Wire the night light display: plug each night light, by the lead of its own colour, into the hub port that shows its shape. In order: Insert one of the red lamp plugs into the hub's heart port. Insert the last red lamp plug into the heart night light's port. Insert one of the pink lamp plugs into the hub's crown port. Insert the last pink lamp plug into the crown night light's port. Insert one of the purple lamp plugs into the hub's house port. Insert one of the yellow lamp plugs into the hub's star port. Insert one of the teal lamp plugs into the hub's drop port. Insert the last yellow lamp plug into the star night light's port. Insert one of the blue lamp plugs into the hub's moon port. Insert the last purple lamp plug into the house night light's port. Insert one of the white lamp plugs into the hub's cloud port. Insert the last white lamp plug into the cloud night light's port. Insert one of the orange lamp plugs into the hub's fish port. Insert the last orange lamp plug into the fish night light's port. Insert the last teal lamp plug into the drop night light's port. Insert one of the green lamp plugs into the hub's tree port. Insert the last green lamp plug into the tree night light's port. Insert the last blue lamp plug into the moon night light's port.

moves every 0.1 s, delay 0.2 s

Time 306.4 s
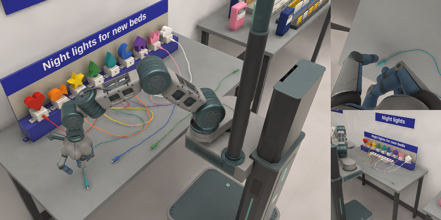C542 R418741440492600499585508552018t500461657i484500627m500498644r522500596e488650458

R504500497499506500500
hold
R501500500500501500500
hold
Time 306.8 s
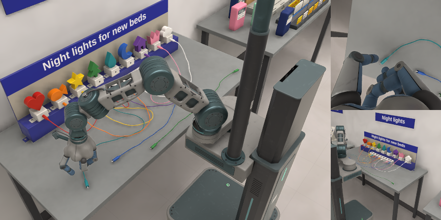C542 R420742438492600497592509538018t500461657i484500627m500498644r522500596e490649457

R500500500
hold
R500501501
R500505501
R500509501
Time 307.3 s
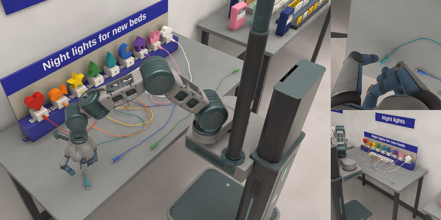C542 R420742438492600497592509538018t500461657i484500627m500498644r522500596e490649456

R500512501
R500512501
R500509501
R500505501499499500500
